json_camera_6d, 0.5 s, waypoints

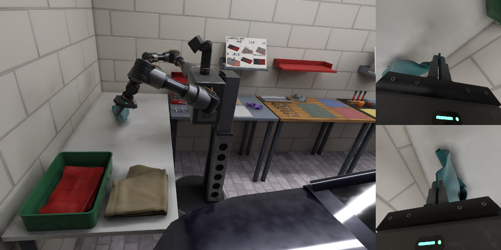R -503 -328 1841, -62 76 17, 76 53 38, 3. L -441 -71 1368, -57 72 39, -65 -11 -75, 4. Base. Camera 1626, 7 -88 -46
{"right": {"position": [-0.503, -0.328, 1.841], "rotation": [-0.199, -0.365, 0.909, 0.756, 0.533, 0.380], "gripper": 0.003}, "left": {"position": [-0.441, -0.071, 1.368], "rotation": [0.501, 0.682, -0.532, -0.649, -0.110, -0.752], "gripper": 0.004}, "base": [0.000, 0.000, 0.000]}

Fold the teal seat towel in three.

{"right": {"position": [-0.456, -0.270, 1.878], "rotation": [-0.202, -0.362, 0.910, 0.786, 0.495, 0.371], "gripper": 0.000}, "left": {"position": [-0.391, -0.011, 1.406], "rotation": [0.551, 0.639, -0.536, -0.681, -0.026, -0.732], "gripper": 0.003}, "base": [0.000, 0.000, 0.001]}
